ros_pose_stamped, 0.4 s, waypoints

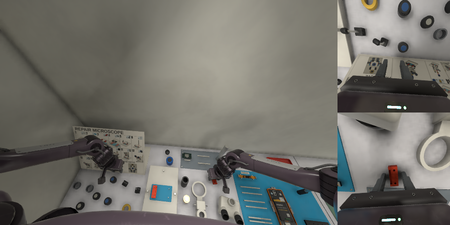R 362 -250 14, 0 0 -100, -13 99 0, 44. L 334 322 92, 0 0 -100, 1 100 0, 35. Base. Head 5 48. Camera 135 8 837, 67 6 -74, 9 -100 0
right_pose: {position: {x: 0.3617, y: -0.2501, z: 0.0144}, orientation: {x: 0.063, y: -0.998, z: -0.002, w: 0.000}}
right_gripper: {position: 0.0440}
left_pose: {position: {x: 0.3342, y: 0.3219, z: 0.0922}, orientation: {x: 0.004, y: 1.000, z: 0.001, w: 0.001}}
left_gripper: {position: 0.0348}
base: {forward: 0.0000, left: 0.0000, turn_left: 0.000}
head: {pan: 0.088, tilt: 0.831}

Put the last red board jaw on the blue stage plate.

right_pose: {position: {x: 0.3612, y: -0.2499, z: 0.0135}, orientation: {x: 0.063, y: -0.998, z: -0.002, w: 0.001}}
right_gripper: {position: 0.0040}
left_pose: {position: {x: 0.3340, y: 0.3219, z: 0.0922}, orientation: {x: 0.004, y: 1.000, z: 0.001, w: 0.001}}
base: {forward: 0.0000, left: -0.0001, turn_left: 0.000}
